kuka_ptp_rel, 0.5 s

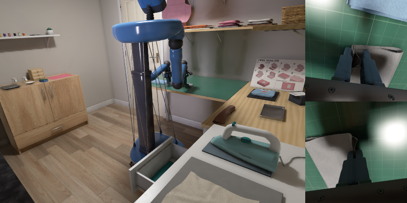R joints -22 4 118 -4 -112 -73, 444 -80 843, 17 1 -98, -98 -6 -17, 3. L joints -13 1 117 -2 -110 -75, 445 139 823, 14 0 -99, 99 4 14, 21. Torso joints 624. Base. Camera -1177 -1094 1380, 68 64 -36, 66 -75 -6

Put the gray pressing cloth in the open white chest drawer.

R: GRIP(0.0)
L: PTP_REL {A1 -0.11, A2 -0.41, A3 0.40, A4 -0.02, A5 0.01, A6 0.10}
L: GRIP(30.3)
